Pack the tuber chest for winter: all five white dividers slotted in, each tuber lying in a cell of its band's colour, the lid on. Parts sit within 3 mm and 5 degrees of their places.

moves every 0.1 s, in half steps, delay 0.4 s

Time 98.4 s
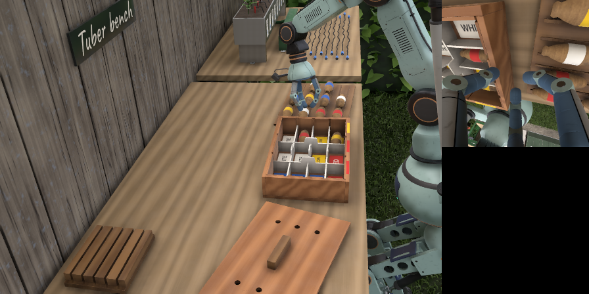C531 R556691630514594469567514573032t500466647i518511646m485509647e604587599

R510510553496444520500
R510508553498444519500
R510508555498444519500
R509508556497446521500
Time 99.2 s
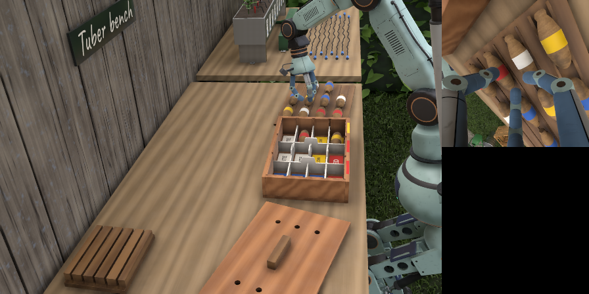C531 R560695655513596476483526595032t500466647i518511646m485509647e601593610

R510510555499446527500
R511510557499446527500
R512510563499450527500
R511512566499456525500
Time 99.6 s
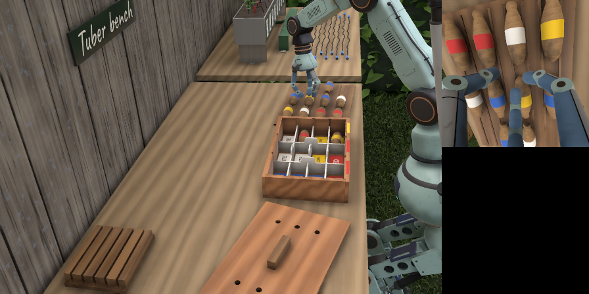C531 R562697667506597477441522578032t500466647i518511646m485509647e601596616

R509512556499470516500
R505510539501486506500
R502504519
R503500505
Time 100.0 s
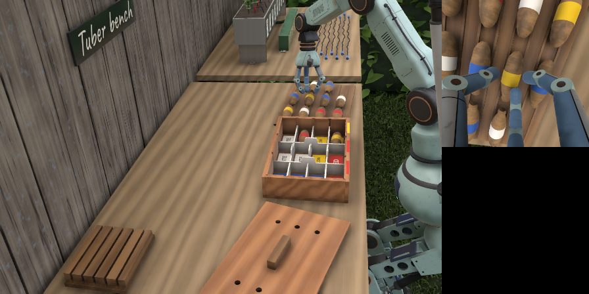C531 R564700682494597476411506545032t500466647i518511646m485509647e603602626

hold
hold
R500516500503500501500
R502530499505500502500
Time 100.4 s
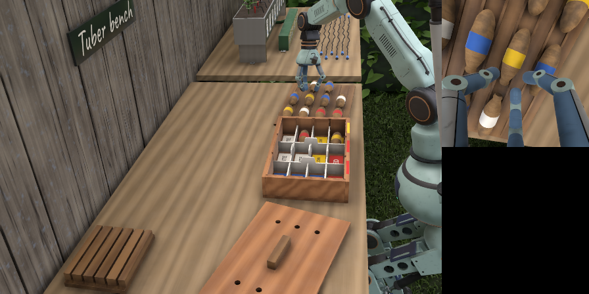C531 R565701688493597475408503539032t500466647i518511646m485509647e603605630

R504532498
R504526498
R504516498
hold
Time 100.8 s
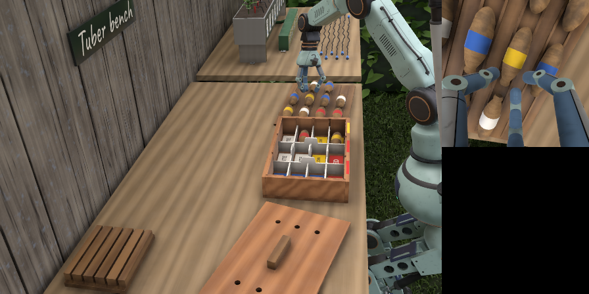C531 R565704688492597477408502540032t500466647i518511646m485509647e603605630

hold
hold
Rt500509500i497498500m505497499
Rt500508501m505497500
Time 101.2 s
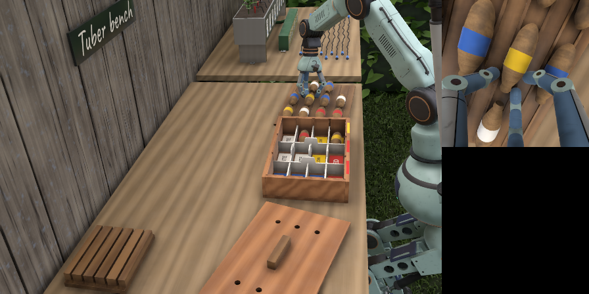C531 R566708687492597478408501540032t500466647i518511646m485509647e603606631

Rt500508501
Rt500508501i497497500m503497500
Rt500510499i495496499m504495498
Rt500512498i494495499m505493497
Rt500516495i494493497m506491495
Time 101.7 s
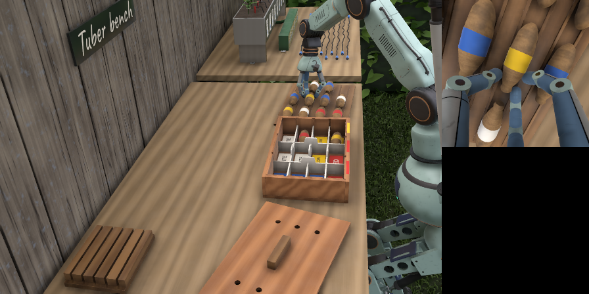C531 R566708687492597478408501540026t500471647i517510647m488508647e603605631

Rt500519493i494492496m506490495
Ri496492496m506488495
hold
hold
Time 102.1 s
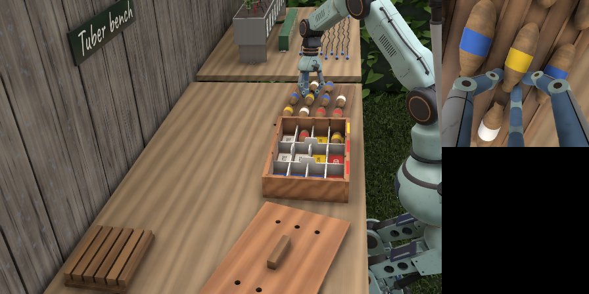C531 R566708687492597478408502540024t500473649i515510648m489508648e603605631

R498486501
R497466495
R496446464504498500500
R496436431510498498500
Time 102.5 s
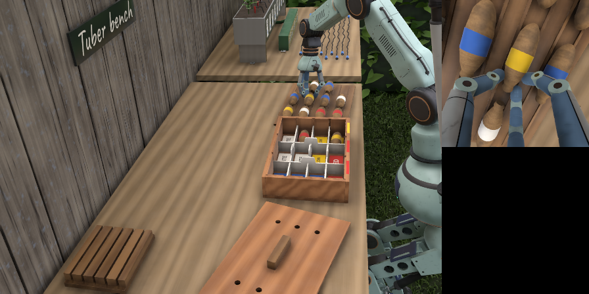C531 R566708687492597478408502540023t500474649i515510647m489508648e603605631

R495444401518498496500
R495460381522496494500
R494466375522494494500
R492468375522494494500
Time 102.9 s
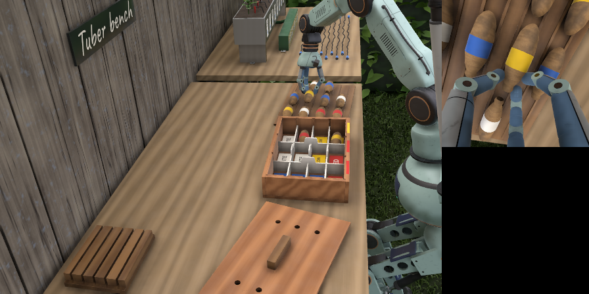C531 R566701684492597479408501539023t500474649i515511647m489508648e604601626

R494470375523496493500
R494470375521496492500
R493470377521496492500
R493472377521496492500
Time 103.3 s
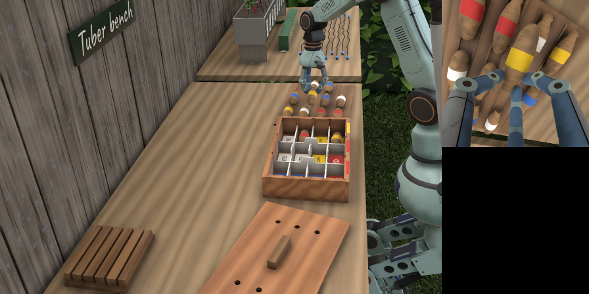C531 R565691660496600495407498536023t500474649i515511647m489508648e611585601

R494478375521496492500
R494492379521496492500
R493534410514496493500
R494570441507498497500
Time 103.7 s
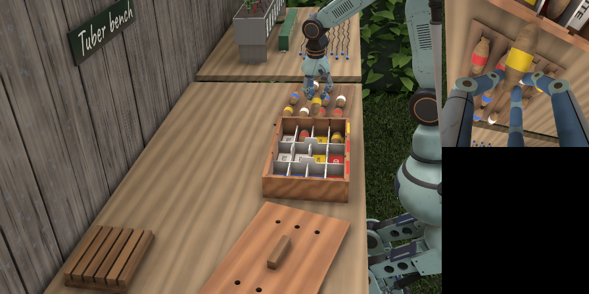C531 R563683629501599516405496532023t500474649i515511647m489508648e629577580

R496568473
R498548492
R500524500
hold
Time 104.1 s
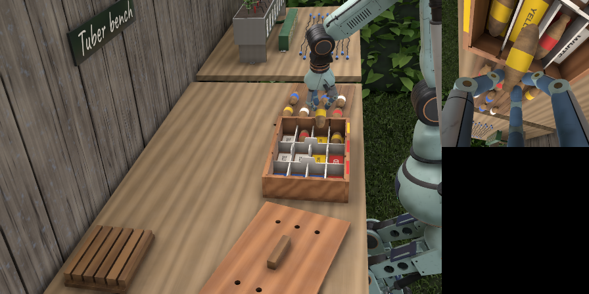C531 R562684608504596529404495528023t500474649i515511647m489508648e632577581

hold
R498506496497502499500
R496514495496502500500
R496516497496500500500
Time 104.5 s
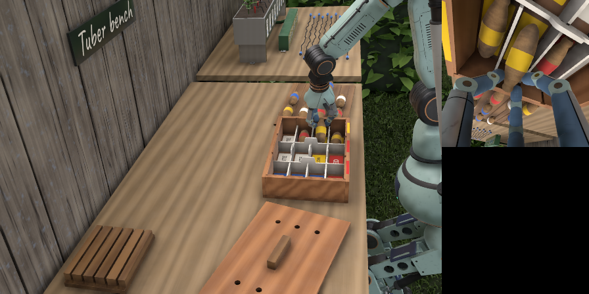C531 R561695605505595530404496528023t500474649i515511647m489508648e624578582

R499514498
R499508498
hold
hold
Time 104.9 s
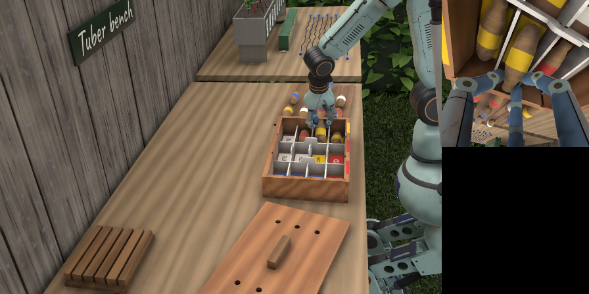C531 R561697604505596528404496529023t500474649i515511647m489508648e623578582

Rt500491499i502501500m498501500
Rt500494498i504502500m496502500
Rt500495498i505503500m495503500
Rt500492499i502501500m497502500
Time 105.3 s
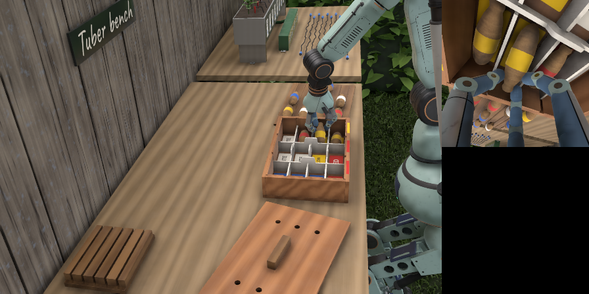C531 R561699604505596527404497529023t500474649i515511647m489508648e621579583

Rt500495500i500499500m499500500
Rt500498500
Rt500502499m500499499
hold
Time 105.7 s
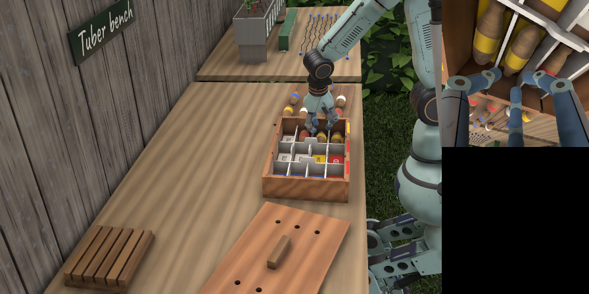C531 R561699604505596527404497529031t500468647i518512647m486509648e621579582

Rt500502500
hold
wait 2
R500484500
R503466505
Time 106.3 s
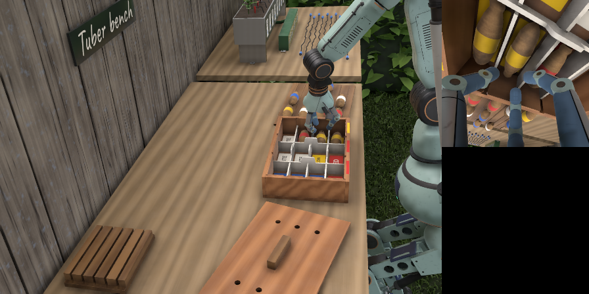C531 R561699604505596527404497529032t500466647i518511647m485509647e621579582

R515450531495502503500
R527448562488502503500
R540472589482504504500
R549504608478506506500
R550520616477504507500
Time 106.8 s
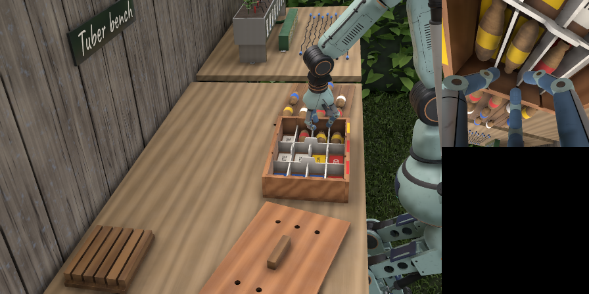C531 R561694605505596526404497529032t500466647i518511647m485509647e627577582

R549524618477504507500
R549524618478504506500
R552526619478504506500
R552526619476506505500
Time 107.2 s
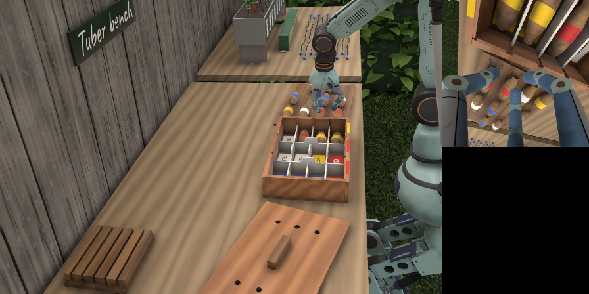C531 R571690626501599511406497533032t500466647i518511647m485509647e628577580

R551526617476506505500
R548526612478504506500
R545524600482502504500
R532518573
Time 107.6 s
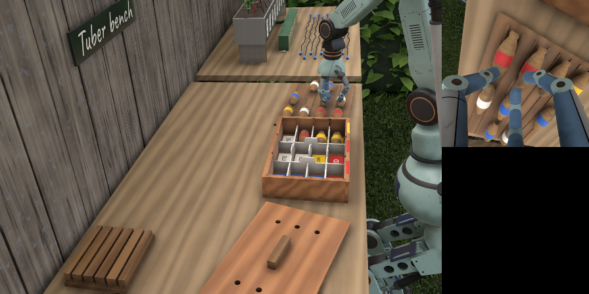C531 R580694648497600495407499536032t500466647i518511647m485509647e619580591

R518512542497500499500
R509506518
hold
R500502500
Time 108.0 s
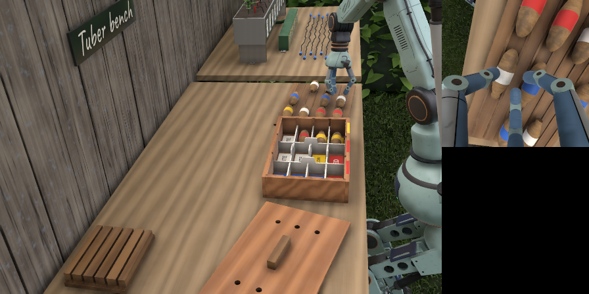C531 R592700674492597477408502539032t500466647i518511647m485509647e614591619

hold
R500504500
R503516501
R504528503502502499500
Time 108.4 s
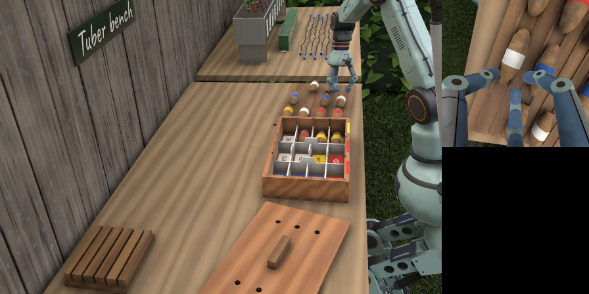C531 R594701678492597476408502539032t500466647i518511647m485509647e614593621

R504530503
R504524498
R504514498
hold
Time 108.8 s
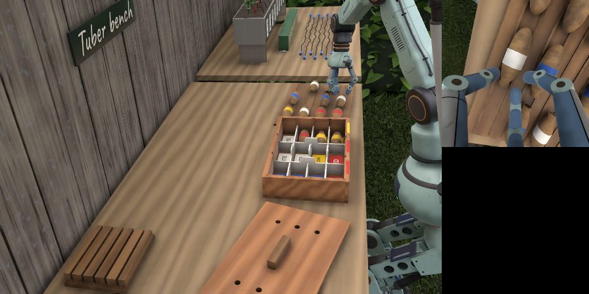C531 R594705678493597477408503540032t500466647i518511647m485509647e614594623

hold
hold
Rt500508501i497498500m505497500
hold
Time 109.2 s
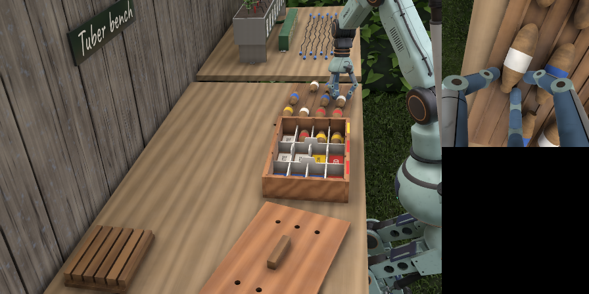C531 R595708678493597477408502540032t500466647i518511647m485509647e614595624

Rt500509500
Rt500511499i496497499m503497500
Rt500512498i495495498m504495499
Rt500514496i493493496m506492497
Rt500517494i493491496m507490495
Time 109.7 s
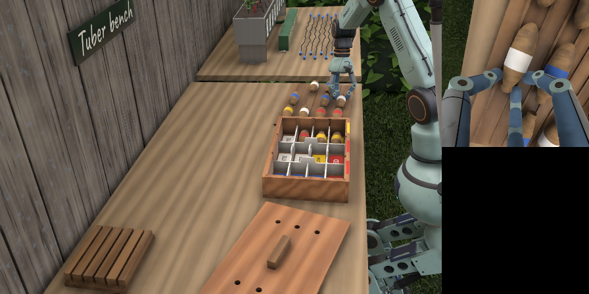C531 R595708678493597477408502540026t500471648i517511648m488508647e614595624

Rt500519492i493489495m506488495
Ri494488495m505488495
hold
hold
